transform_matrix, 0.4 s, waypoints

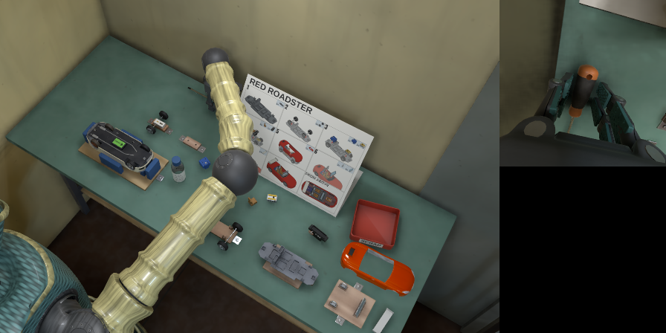R 948 -72 788, 5 0 -100, -99 12 -5, 44. Camera -39 -687 2355, 45 22 -87, 47 -88 1
matrix: -0.122 -0.991 0.053 0.948 -0.992 0.122 0.003 -0.072 -0.010 -0.052 -0.999 0.788; gripper: 0.044

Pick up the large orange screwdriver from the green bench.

matrix: -0.121 -0.991 0.056 0.947 -0.993 0.122 0.004 -0.072 -0.011 -0.055 -0.998 0.781
